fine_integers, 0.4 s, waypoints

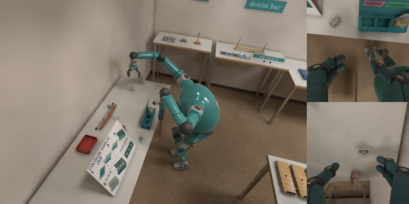R 577 -352 192, -1 0 -100, 94 -35 -1, 89, tips 0 -54 146, 12 52 147, -12 52 147. L 359 235 212, 0 0 -100, -31 -95 0, 61, tips 0 40 146, 12 -38 147, -12 -38 147. Base. Camera 581 1284 1307, -10 -74 -67, -99 9 6
57703,-35178,19203,-25734,-17867,131,8902,0,-5381,14551,1152,5220,14681,-1151,5242,14690,35877,23469,21164,-31007,4886,37,6114,0,3996,14569,1152,-3830,14686,-1152,-3826,14651,0,0,0

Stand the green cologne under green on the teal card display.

60227,-36282,15537,-26397,-16999,140,8899,0,-5393,14545,1152,5280,14675,-1152,5287,14698,35482,24851,21418,-30997,4905,63,6171,0,3971,14579,1152,-3865,14689,-1152,-3861,14654,2,11,-1
